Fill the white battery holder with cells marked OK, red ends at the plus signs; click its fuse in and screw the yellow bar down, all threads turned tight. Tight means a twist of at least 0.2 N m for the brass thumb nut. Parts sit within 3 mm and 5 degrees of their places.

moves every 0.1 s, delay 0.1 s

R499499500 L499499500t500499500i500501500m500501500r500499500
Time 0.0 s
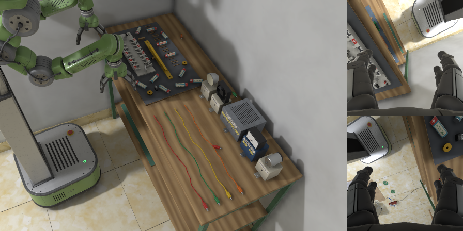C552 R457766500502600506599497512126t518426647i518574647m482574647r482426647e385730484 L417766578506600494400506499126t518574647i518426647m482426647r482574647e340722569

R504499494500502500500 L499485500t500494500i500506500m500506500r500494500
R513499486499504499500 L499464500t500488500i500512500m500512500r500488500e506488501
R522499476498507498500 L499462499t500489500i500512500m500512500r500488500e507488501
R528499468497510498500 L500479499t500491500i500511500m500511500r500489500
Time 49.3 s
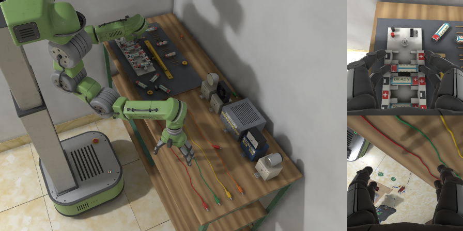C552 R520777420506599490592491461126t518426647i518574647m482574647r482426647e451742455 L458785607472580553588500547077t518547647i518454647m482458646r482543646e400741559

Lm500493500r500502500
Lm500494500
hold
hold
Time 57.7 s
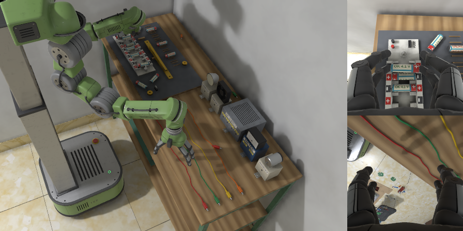C552 R520777420506599490592491461126t518426647i518574647m482574647r482426647e451742455 L456779613473580553589500545057t518537647i518464646m482462647r482538647e399741560

L498504500m500511499
hold
hold
L499506501m500512499r500488498
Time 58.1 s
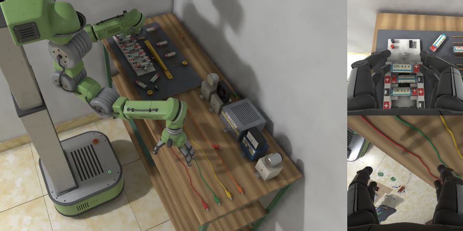C552 R520777420506599490592491461126t518426647i518574647m482574647r482426647e451742455 L455781614473580554589500545057t518537647i518464646m482462647r482538647e399742560

L499511502
L499510502
L499504501
L498502500m500514498
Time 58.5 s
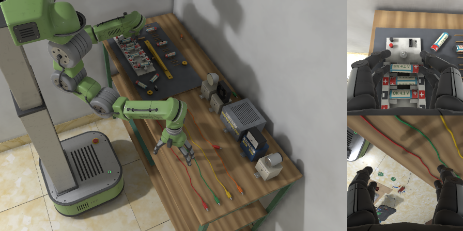C552 R520777420506599490592491461126t518426647i518574647m482574647r482426647e451742455 L455785614473580554589500545057t518537647i518464646m482460647r482537646e399744560

L497502499
Lm500515498r500489499
Lr500489499
L499501501m500515498
hold
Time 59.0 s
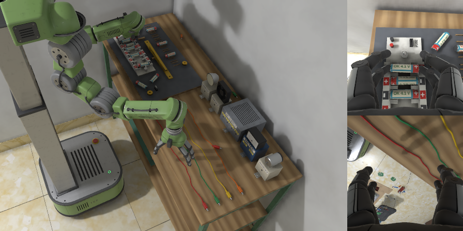C552 R520777420506599490592491461126t518426647i518574647m482574647r482426647e451742455 L455785614473580554589500545057t518537647i518464646m482461647r482537646e398744560

hold
Lt500503500i500497500m500513498r500491500
Lt500509500i500491500m500507499r500498500
Lt500509500i500490500m500504499r500501501
Lm500503499r500502501
Lm500502500r500504501
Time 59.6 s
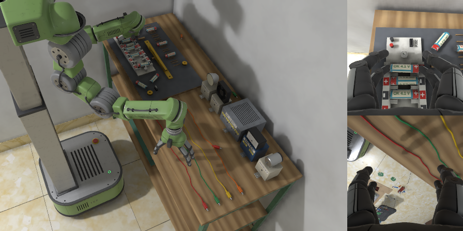C552 R520777420506599490592491461126t518426647i518574647m482574647r482426647e451742455 L455785614473580554589500545067t518542647i518459647m482461647r482538647e398744560

Lm500501500r500505500
Lm500499500r500506500
Lm500499500r500507500
Lm500497500r500506500
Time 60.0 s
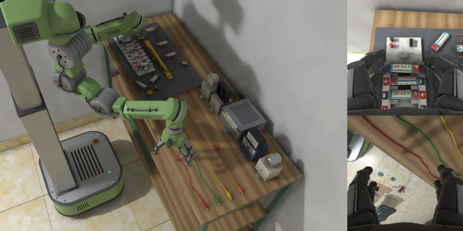C552 R520777420506599490592491461126t518426647i518574647m482574647r482426647e451742455 L455785614473580554589499545076t518546647i518454646m482460646r482541647e398744560

L499500500m500496500r500506500
Lm500495500
Lm500495500r500504499
Lm500496500r500500499
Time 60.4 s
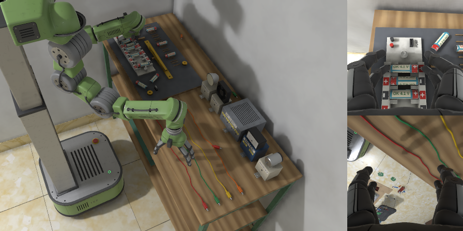C552 R520777420506599490592491461126t518426647i518574647m482574647r482426647e451742455 L455785614473580554589500545077t518546647i518454646m482457646r482547647e398744560

Lm500496500
L498498500r500498500
L498496500m500497500
L499492500500500500500m500499500
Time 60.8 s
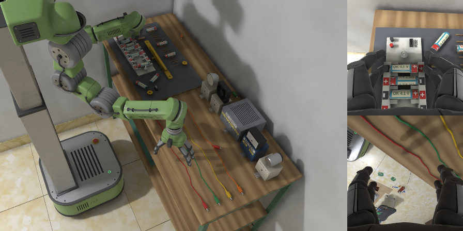C552 R520777420506599490592491461126t518426647i518574647m482574647r482426647e451742455 L455785614473580554589500545077t518546647i518454646m482453646r482547646e398744560

L499487501m500501500
L499483501
L499482500
L499485500
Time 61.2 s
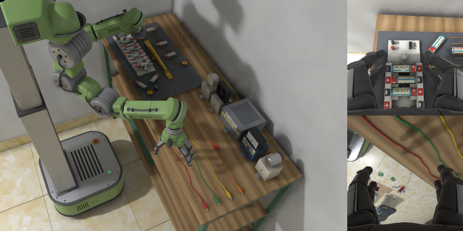C552 R520777420506599490592491461126t518426647i518574647m482574647r482426647e451742455 L455780614473580554589500545077t518546647i518454646m482453646r482547646e399742560

L499491500
hold
hold
hold
hold
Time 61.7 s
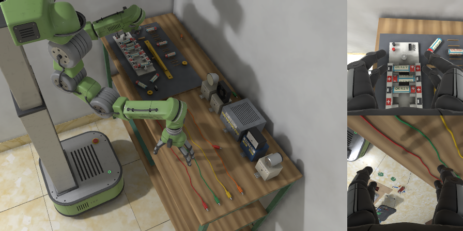C552 R520777420506599490592491461126t518426647i518574647m482574647r482426647e451742455 L455776614473580554589500545077t518546647i518454646m482453646r482547646e399740560

L504500489t500498500i500503500m500503500r500497500
L509500476t500496500i500505500m500506500r500494500
L515499463i500505500
L518499456500499500500t500496500i500505500m500505500r500495500
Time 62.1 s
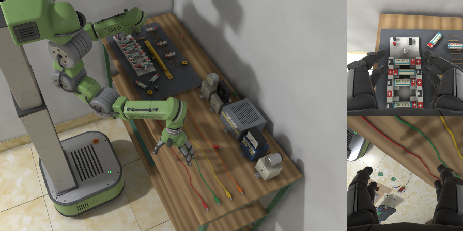C552 R520777420506599490592491461126t518426647i518574647m482574647r482426647e451742455 L458776608473580554589500545071t518544647i518456646m482457646r482543646e400739559

Re500501500 L520500452t500495500i500505500m500505500r500495500e515483491
Re500502500 L520500452i500505500m500505500r500495500e517480490
L520500452t500495500i500505500m500505500r500495500
L520500452499499500500t500495500i500505500m500505500r500495500
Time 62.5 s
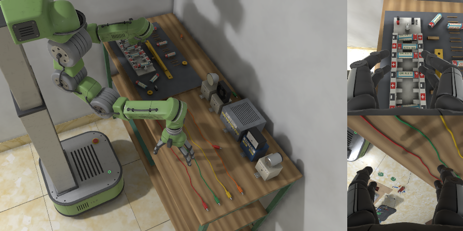C552 R520777420506599490592491461126t518426647i518574647m482574647r482426647e451742455 L466776588472579554589500546061t518539647i518462646m482462646r482538646e405733555

L520501452t500495500i500505500m500505500r500495500
L518502454t500495500i500505500m500505500r500495500
L513507466t500495500i500505500m500505500r500495500
L507510482t500495500i500505500m500505500r500495500
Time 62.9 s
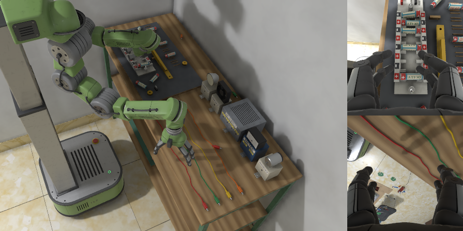C552 R521777420506599490592491461126t518426647i518574647m482574647r482426647e451742455 L474777568471579554588500547050t518533647i518467646m482467646r482533646e414728549

L502509493t500494500i500505500m500505500r500495500
Lt500494500i500505500m500505500r500495500
L498500501499500499500t500494500i500505500m500505500r500495500
L498499501t500494500i500505500m500504500r500495500
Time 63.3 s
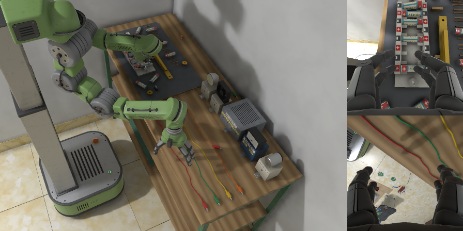C552 R520777420506599490592491461126t518426647i518574647m482574647r482426647e451742455 L475780565471579554588500547037t518526647i518473647m482473646r482527646e417729547

Lt500494500i500505500m500504500r500496500
Lt500494500i500505500m500504500r500496500
Lt500494500i500505500m500504500r500496500
Lt500494500i500505500m500504500r500496500
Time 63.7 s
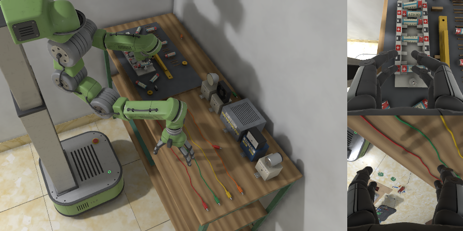C552 R520777420506599490592491461126t518426647i518574647m482574647r482426647e451742455 L475780565472580553588500547024t518518647i518478646m482478646r482522646e417729547

Lt500494500i500505500m500504500r500496500
Lt500494500i500505500m500504500r500496500
Lt500494500i500505500m500504500r500496500
Lt500494500i500505500m500504500r500496500
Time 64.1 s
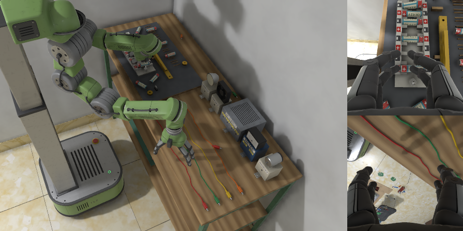C552 R520777420506599490592491461126t518426647i518574647m482574647r482426647e451742455 L475780565472580553588500547011t518511647i518484647m482482646r482518646e417729547

Lt500494500i500505500m500504500r500496500
Li500505500m500504500r500496500
Li500505500m500504500r500496500
L499501500i500505500m500504500r500496500
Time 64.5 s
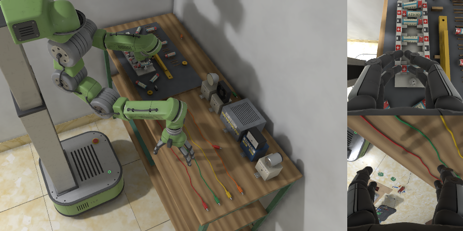C552 R520777420506599490592491461126t518426647i518574647m482574647r482426647e451742455 L475780565472580553588500547000t518505647i518489647m482486646r482513646e417729547

L500505501i500505500m500504500r500495500
L500507501i500505499m500504500r500495500
L500507501i500505499m500504500r500495500e502503500
L500505501m500505500r500495500e502500500
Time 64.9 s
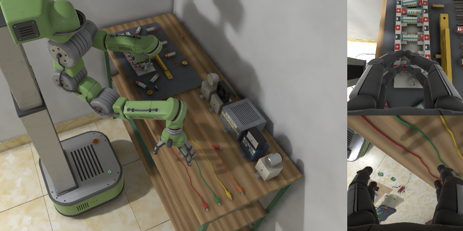C552 R520777420506599490592491461126t518426647i518574647m482574647r482426647e451742455 L475782565472580553588500547000t518505647i518492647m482491646r482508647e417731547

L499505501m500505500e502500500
L499504501t500495498i500507497m500504498r500495498e501501500
Lr500496498
Lm500503498
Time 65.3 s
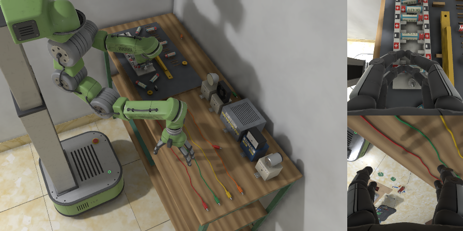C552 R520777420506599490592491461126t518426647i518574647m482574647r482426647e451742455 L476784565472580553588500547000t518505647i518493647m482493647r482506647e417731547

Li500507497m500504498r500496498
hold
Lr500496498
Lm500505498
L499497500t500497497i500506497m500504498
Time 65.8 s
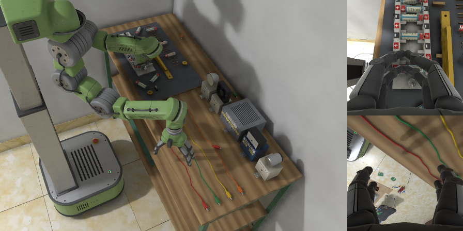C552 R520777420506599490592491461126t518426647i518574647m482574647r482426647e451742455 L476784565472580553588500547000t518505647i518493647m482493646r482506646e417731547

L499488499500502500500t500503499i500499499m500498500r500503500
L500480497500508500500t500513499i500489499m500489500r500512500
Re501501500 L500480492499521500500t500517500i500483500m500485500r500517500e481489497
L501485487498533499500m500486500e469499497
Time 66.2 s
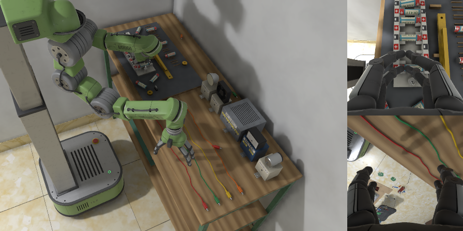C552 R521777420506599490592491461126t518426647i518574647m482574647r482426647e451742455 L476780565474580554590500543002t518509646i518492646m482491646r482508646e416729547

L502492485498538499500e464509500
Re501501500 L502498485498539500500e464520502
L503500485499540500500i500499500
L504500485499539500500
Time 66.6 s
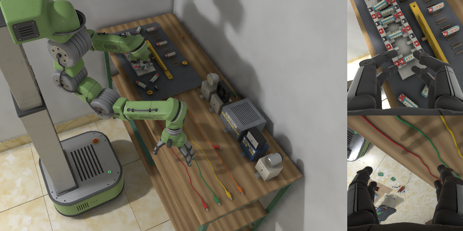C552 R520777420506599490592491461126t518426647i518574647m482574647r482426647e451743455 L478776559503582558600500494030t518523647i518477647m482477646r482523646e403731547

L504499484498539500500
L503500484498539501500
L502500483498540501500
L503500483499540501500
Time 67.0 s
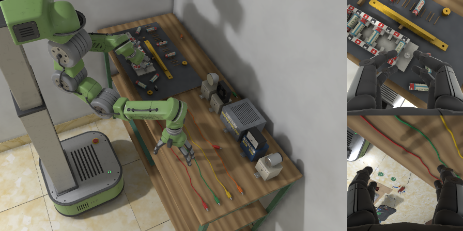C552 R521777420506599490592491461126t518426647i518574647m482574647r482426647e451743455 L481776552533583545581500441031t518523647i518477647m482477646r482523646e389736551

L503500483499540501500
L503500483499540501500
L502500483498541501500
L502500482499540502500
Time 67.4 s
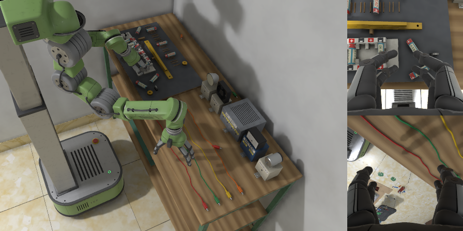C552 R520777420506599490592491461126t518426647i518574647m482574647r482426647e451743455 L482776544550584520536501407031t518523647i518477647m482477646r482523646e379738555

L502500482499541502500
L502501482500541502500
L501504482500542502500
L501508483500538501500
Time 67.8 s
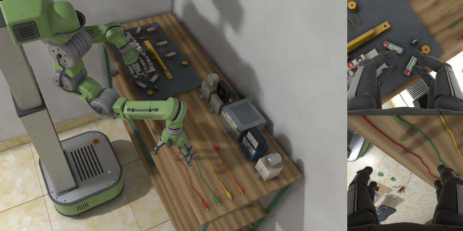C552 R520777420506599490592491461126t518426647i518574647m482574647r482426647e451743455 L484777535550586489479500402031t518523647i518477647m482477646r482523646e377737555

L500513489500526501500
L499516494500513501500
L499510498500505500500
hold
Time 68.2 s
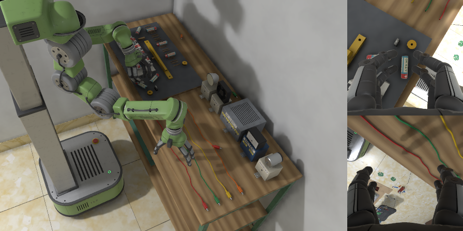C552 R521777420506599490592491461126t518426647i518574647m482574647r482426647e451743455 L484781529541587472443500418031t518523647i518477647m482477646r482523646e382740554

hold
hold
L498507501
L498516501
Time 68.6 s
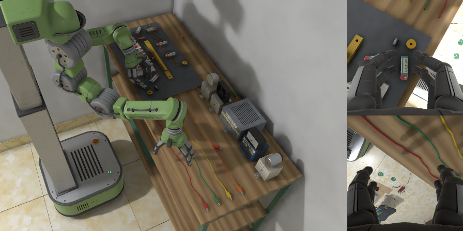C552 R520777420506599490592491461126t518426647i518574647m482574647r482426647e451743455 L484782529541587471442500418031t518523647i518477647m482477646r482523646e382742554

L498520502
L499518502
L498511501
L498504500
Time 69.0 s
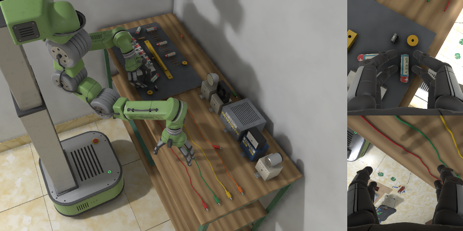C552 R521777420506599490592491461126t518426647i518574647m482574647r482426647e451743455 L484790530541587471442500418031t518523647i518477647m482477646r482523646e382749554

hold
hold
hold
hold
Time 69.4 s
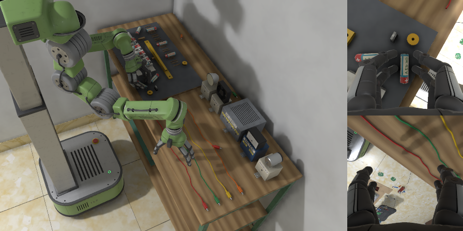C552 R520777420506599490592491461126t518426647i518574647m482574647r482426647e451743455 L483791529541587471442500418031t518523647i518477647m482477646r482523646e382750554

L499500501
L499501501
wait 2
Lt500497500i500503500m500502501r500498501
Lt500495500i500505500m500507501r500492501
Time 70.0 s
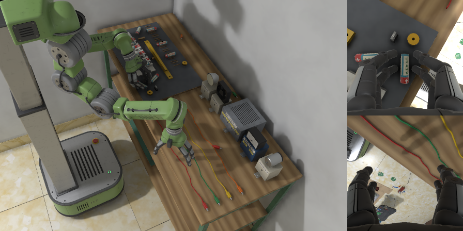C552 R520777420506599490592491461126t518426647i518574647m482574647r482426647e451743455 L483791530541587471442500418031t518523647i518477647m482477646r482523646e382751554

Lt500495500i500505500m500510500r500490500
Lt500495500i500505500m500506500r500494500
Lt500495500i500505500m500505500r500492499
L500501501t500499499i500502499m500502499r500496498
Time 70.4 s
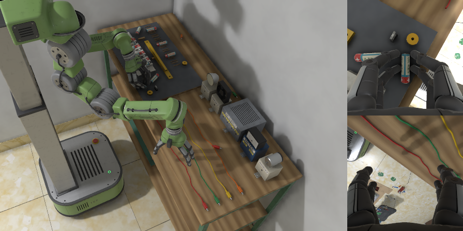C552 R520777420506599490592491461126t518426647i518574647m482574647r482426647e451743455 L483791529541587471442500418020t518518647i518482647m482484647r482520648e382751554

Lt500496499i500507498m500508498r500489497
Lt500492497i500512495m500514495r500483494
Lt500489496i500516494m500518493r500480493
hold
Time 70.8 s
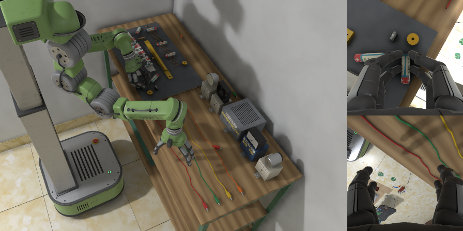C552 R520777420506599490592491461126t518426647i518574647m482574647r482426647e451743455 L483791529541587471442500418004t518511645i518491644m482487646r482516646e382751554

Li500507497
Lt500506503i500491504m500499500r500497500
Lr500496500
hold
Lt500502501i500496502m500501500r500495500
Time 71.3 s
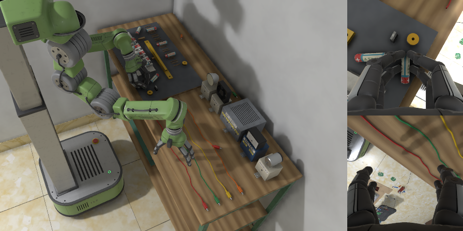C552 R520777420506599490592491461126t518426647i518574647m482574647r482426647e451743455 L483791530541587471442500418005t518512646i518490645m482485647r482516647e382751554

hold
Lm500502500r500494499
Lm500503499
Lm500504499r500494498
hold
Lm500505499r500493498
hold
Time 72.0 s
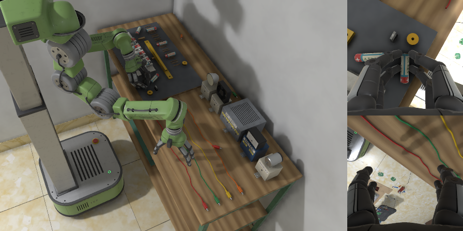C552 R520777420506599490592491461126t518426647i518574647m482574647r482426647e451743455 L483791529541587471442500418011t518514647i518486647m482484647r482515647e382751554

L500499501r500493498
Re500499500 L499491501m500505498r500492497e503506500
L499480501m500506498
L498468505501497499500
